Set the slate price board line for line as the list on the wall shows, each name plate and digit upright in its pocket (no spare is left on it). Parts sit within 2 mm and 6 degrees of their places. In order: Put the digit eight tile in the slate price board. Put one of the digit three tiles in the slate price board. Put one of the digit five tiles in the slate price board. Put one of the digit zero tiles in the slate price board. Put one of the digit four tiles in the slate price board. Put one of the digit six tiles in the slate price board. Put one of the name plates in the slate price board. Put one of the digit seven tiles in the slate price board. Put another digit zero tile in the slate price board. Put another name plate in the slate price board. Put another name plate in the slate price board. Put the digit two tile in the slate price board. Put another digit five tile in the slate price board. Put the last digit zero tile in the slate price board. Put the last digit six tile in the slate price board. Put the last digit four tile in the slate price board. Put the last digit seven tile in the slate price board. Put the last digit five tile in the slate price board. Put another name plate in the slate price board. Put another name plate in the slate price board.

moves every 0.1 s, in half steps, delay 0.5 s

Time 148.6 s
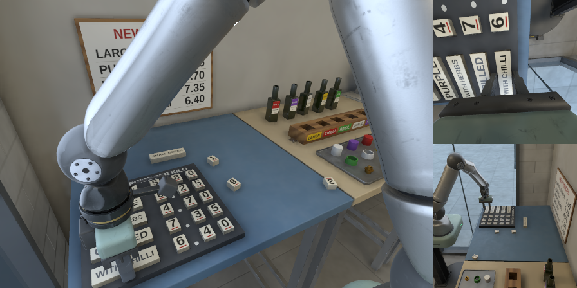C530 R467597315500600500546500411036e531475322

R519418540499500502540
R536412571500500500540
R550410600500500500540
R555410611500500500518
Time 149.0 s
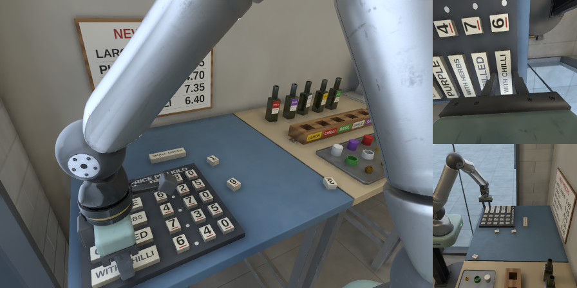C530 R467591316500600500546500411036e533473321

R555416611
R553426604
R544440588
R529464556
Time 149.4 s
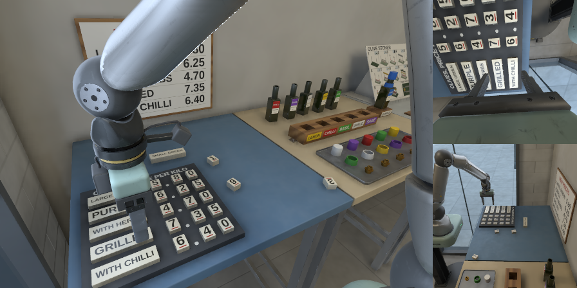C530 R476572333499600500546500411090e549466313

R514484529
R505494511
hold
hold
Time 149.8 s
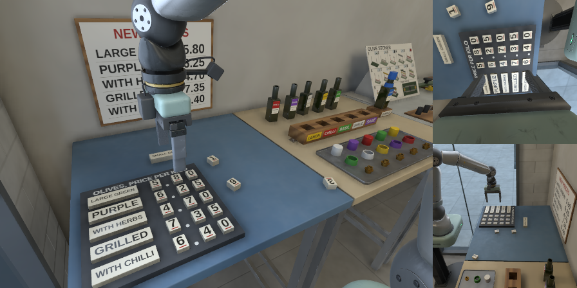C530 R486557354499600500546500411090e557464309

hold
hold
hold
hold
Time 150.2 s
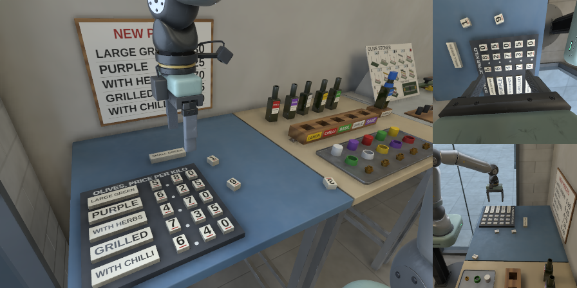C530 R487555356500600500546500411090e557464309

hold
hold
hold
hold
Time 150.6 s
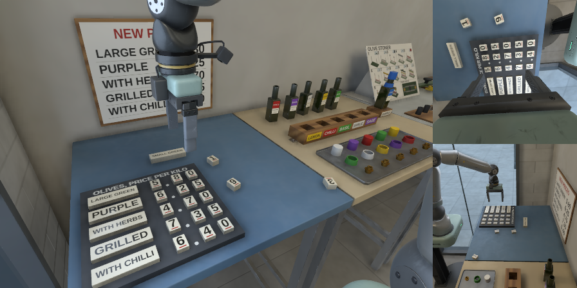C530 R487555356500600500546500411090e557464309

hold
hold
hold
hold
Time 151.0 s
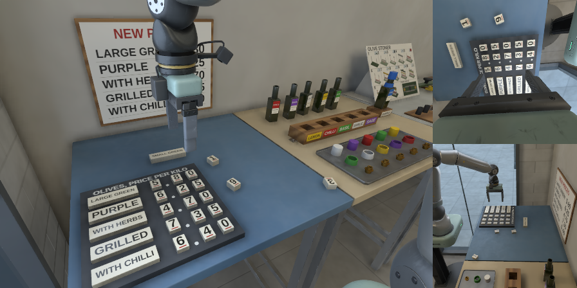C530 R487555356500600500546500411090e557464309

done
